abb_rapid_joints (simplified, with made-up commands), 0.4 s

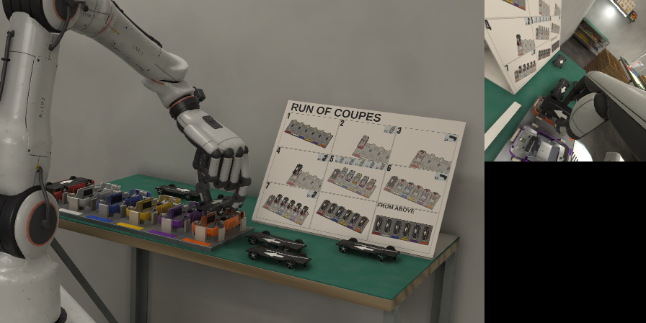R joints -33 5 111 -65 86 84, 529 140 71, 0 -2 -100, 49 -87 2, 26, tips 21 34 177, 22 99 178, 9 64 89, -15 61 79, -31 60 72. Torso joints 346. Base. Camera -260 -1224 497, 51 83 -21, 86 -51 5
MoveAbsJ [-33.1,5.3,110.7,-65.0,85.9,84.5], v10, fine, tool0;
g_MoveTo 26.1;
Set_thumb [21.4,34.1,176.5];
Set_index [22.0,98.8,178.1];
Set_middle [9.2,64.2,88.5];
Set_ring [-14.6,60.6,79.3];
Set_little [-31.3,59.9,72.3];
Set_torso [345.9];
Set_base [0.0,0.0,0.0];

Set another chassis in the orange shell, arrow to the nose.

MoveAbsJ [-32.9,5.2,110.9,-64.9,85.7,84.4], v10, fine, tool0;
g_MoveTo 10.9;
Set_thumb [23.3,49.1,173.5];
Set_index [23.7,84.0,175.1];
Set_middle [9.3,64.2,88.5];
Set_ring [-15.0,61.1,78.9];
Set_little [-30.7,59.8,72.3];
Set_base [0.1,0.0,0.0];
